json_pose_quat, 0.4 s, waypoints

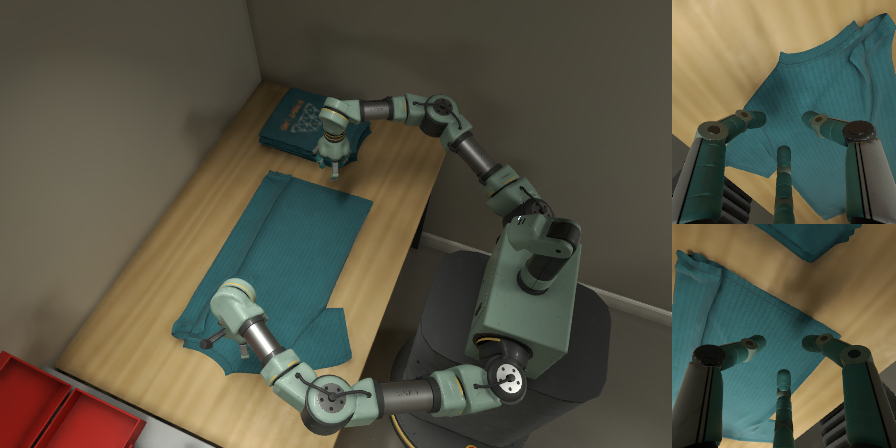R 622 -290 157, 8 0 -100, -100 2 -8, 47, tips 0 -32 147, 27 16 146, -27 16 147. L 624 288 157, 9 0 -100, 100 -1 9, 48, tips 0 32 147, 27 -16 146, -28 -16 147. Base. Camera 240 572 1297, 22 -50 -84, -93 -36 -3
{"right": {"position": [0.622, -0.290, 0.157], "rotation": [0.030, -0.699, 0.714, -0.028], "gripper": 0.047, "thumb": [0.000, -0.032, 0.147], "index": [0.027, 0.016, 0.146], "middle": [-0.027, 0.016, 0.147]}, "left": {"position": [0.624, 0.288, 0.157], "rotation": [0.031, 0.712, 0.701, 0.031], "gripper": 0.048, "thumb": [0.000, 0.032, 0.147], "index": [0.027, -0.016, 0.146], "middle": [-0.028, -0.016, 0.147]}, "base": [0.000, 0.000, 0.000]}

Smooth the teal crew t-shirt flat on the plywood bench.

{"right": {"position": [0.573, -0.291, 0.144], "rotation": [0.031, -0.699, 0.714, -0.028], "gripper": 0.050, "thumb": [0.000, -0.033, 0.147], "index": [0.029, 0.017, 0.146], "middle": [-0.029, 0.016, 0.147]}, "left": {"position": [0.542, 0.259, 0.145], "rotation": [0.032, 0.712, 0.701, 0.031], "gripper": 0.050, "thumb": [0.000, 0.033, 0.147], "index": [0.029, -0.017, 0.146], "middle": [-0.029, -0.017, 0.147]}}
